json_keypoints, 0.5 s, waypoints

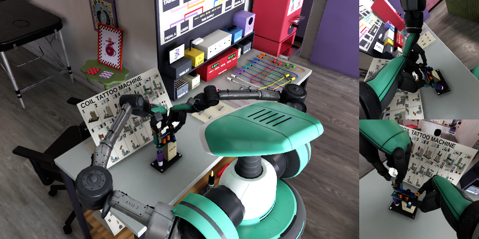R 466 -151 1060, 2 43 -90, 100 2 4, 4, tips 16 33 124, 16 59 126, 6 45 63, -10 43 56, -22 41 51. L 464 -75 1110, 0 -4 -100, -6 100 -4, 4, tips 15 -33 124, 17 -59 125, 7 -45 63, -10 -43 56, -22 -42 51. Base. Camera -223 566 1950, 51 -56 -65, -74 -67 0
{"right": {"points": [462.5, -203.0, 1168.3, 453.6, -151.3, 1059.8, 477.4, -150.8, 1060.7], "thumb": [16.3, 33.2, 123.9], "index": [16.5, 58.5, 126.3], "middle": [6.1, 45.4, 62.6], "ring": [-10.5, 42.7, 56.1], "little": [-21.7, 41.5, 51.0]}, "left": {"points": [464.3, -70.2, 1230.3, 463.6, -62.8, 1110.0, 465.0, -86.4, 1110.8], "thumb": [15.3, -33.3, 124.0], "index": [16.6, -58.5, 125.0], "middle": [6.6, -45.5, 62.8], "ring": [-9.7, -42.9, 56.0], "little": [-21.8, -42.1, 50.9]}, "base": [0.0, 0.0, 0.000]}

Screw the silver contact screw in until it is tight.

{"right": {"points": [461.7, -202.3, 1169.0, 454.6, -150.5, 1060.5, 474.6, -150.1, 1061.2], "thumb": [18.9, 49.6, 118.1], "index": [19.1, 39.6, 119.2], "ring": [-10.7, 43.0, 55.8], "little": [-21.3, 41.5, 50.9]}, "left": {"points": [464.3, -69.5, 1230.2, 464.4, -63.6, 1109.9, 463.4, -84.0, 1110.6], "thumb": [16.7, -52.7, 116.9], "index": [19.3, -39.7, 117.3], "middle": [6.6, -45.6, 62.9], "ring": [-9.8, -43.2, 55.9], "little": [-21.2, -41.2, 51.6]}, "base": [0.0, 0.1, 0.000]}
